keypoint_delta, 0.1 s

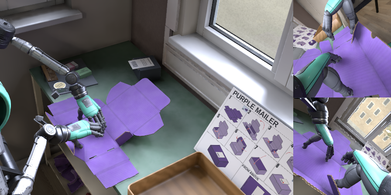R -177 1064 1070, 32 91 26, 70 -41 59, 68, tips 14 6 125, 21 89 125, 4 90 125, -12 90 122, -28 91 108. L -192 1126 1199, 3 100 -2, -70 3 71, 96, tips 16 12 122, 21 -106 124, 4 -105 125, -13 -107 122, -28 -104 102. Base. Camera 1141, 3 62 78, 100 -5 0

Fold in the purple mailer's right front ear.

R494499503503498499500503491t502500500i500501500m500500500r500500500l500500500 L498512500499497496487504509t502496501m501513503 B500500500
